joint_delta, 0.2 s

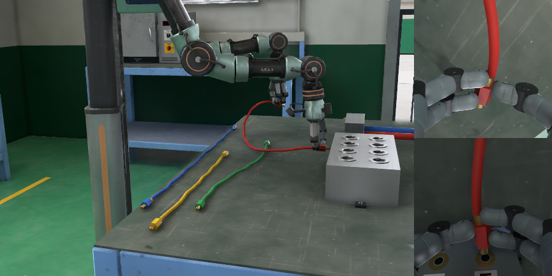R joints 18 2 71 -1 -83 -70, 543 -261 865, 11 -4 -99, 35 94 0, 7, tips 0 -15 130, 12 5 133, -12 12 131. L joints 14 -2 86 -2 -99 -75, 494 226 913, 0 0 -100, -26 97 0, 6, tips 0 16 131, 12 -3 132, -12 -11 131. Torso joints 880. Base. Camera 210 -1646 1256, 1 97 -24, 100 -1 -2

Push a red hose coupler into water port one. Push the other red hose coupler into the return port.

R516503477503508498493t500510495i500489494m500491495 L499500502500499500494t500488493i500510494m500509496 B500500500
